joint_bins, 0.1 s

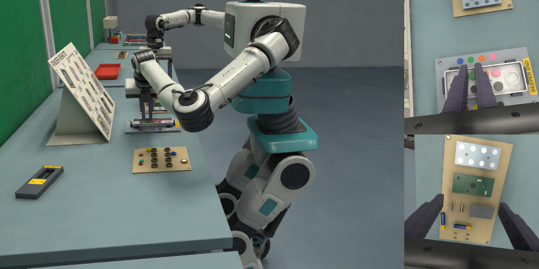R joints 98 63 -99 117 -88 86 -39, 401 -279 880, 1 0 -100, 100 6 1, 98. L joints 55 29 -62 107 -106 75 -20, 425 -21 843, 3 -54 -84, -100 -7 0, 13. Torso joints 316. Base. Camera 334 1197 1252, -8 -93 -37, -100 8 2

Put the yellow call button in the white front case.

128 128 128 128 128 128 128 196 128 136 133 131 137 131 124 26 128 128 128 128
